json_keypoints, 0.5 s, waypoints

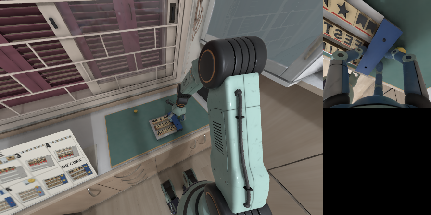R 418 -93 49, 0 9 -100, 2 -100 -9, 42, tips 0 -36 147, 18 18 144, -18 18 144. Base. Camera 49 179 685, 60 -26 -75, -40 -92 0
{"arm": {"points": [417.7, -104.4, 168.8, 417.5, -62.5, 52.1, 418.7, -124.1, 46.4], "thumb": [0.0, -36.2, 147.1], "index": [17.6, 18.4, 143.9], "middle": [-17.7, 18.0, 143.7]}, "base": [0.0, 0.0, 0.000]}

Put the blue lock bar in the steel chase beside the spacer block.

{"arm": {"points": [417.5, -128.8, 156.8, 417.4, -60.9, 52.6, 418.8, -123.0, 32.6], "thumb": [0.0, -37.5, 146.9], "index": [20.2, 17.7, 143.8], "middle": [-20.3, 18.4, 143.5]}, "base": [0.0, 0.1, 0.000]}
